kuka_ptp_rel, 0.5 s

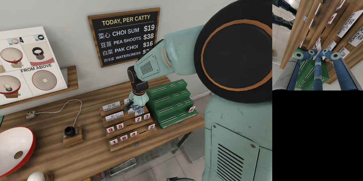R joints -17 15 116 -3 43 7, 396 120 985, 0 0 -100, 98 20 0, 0, tips 0 -9 147, 6 5 146, -5 5 146. Torso joints 285. Base. Head -10 48. Camera 49 196 1535, 66 -12 -74, -18 -98 0

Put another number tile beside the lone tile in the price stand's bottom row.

PTP_REL {A1 16.65, A2 0.27, A3 2.84, A4 2.95, A5 -3.44, A6 -18.71}
GRIP(6.4)
SET_index({index_x 0.3, index_y -1.3, index_z -0.5})
SET_middle({middle_x -1.0, middle_y -0.1, middle_z 0.0})
